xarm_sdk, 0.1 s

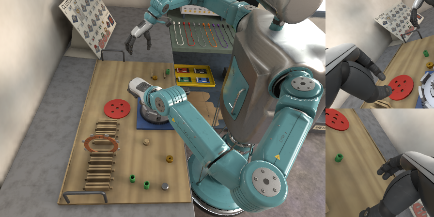R 535 -271 971, 0 0 -100, 91 42 0, 79, tips 15 0 124, 24 94 125, 6 94 125. L 528 112 1014, 14 -38 -91, -69 63 -36, 6, tips 15 -30 124, 16 -59 125, 6 -44 74. Base. Camera 508 676 1552, -8 -69 -72, -100 4 8
right.set_servo_cartesian([535.0, -270.5, 971.0, -180.0, 0.1, 115.1])
right.set_gripper_position(696)
right.move_thumb(15.4, 0.0, 124.1)
right.move_index(23.6, 93.6, 125.4)
right.move_middle(6.2, 93.6, 124.8)
left.set_servo_cartesian([527.7, 112.4, 1014.4, -158.3, -10.1, -136.6])
left.set_gripper_position(57)
left.move_thumb(15.2, -30.1, 124.2)
left.move_index(15.7, -59.3, 124.9)
left.move_middle(5.7, -43.7, 74.0)
base.move(0.0, 0.0, 0.0)

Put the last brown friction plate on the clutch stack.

right.set_servo_cartesian([535.0, -270.5, 971.1, -180.0, 0.1, 115.1])
right.set_gripper_position(698)
right.move_thumb(15.3, 0.0, 124.0)
right.move_index(23.5, 93.9, 125.8)
right.move_middle(6.2, 93.9, 124.8)
left.set_servo_cartesian([533.3, 122.7, 1014.5, -158.2, -12.1, -127.1])
left.set_gripper_position(41)
left.move_thumb(15.2, -31.0, 124.4)
left.move_index(15.7, -58.3, 124.9)
left.move_middle(6.7, -43.7, 74.2)
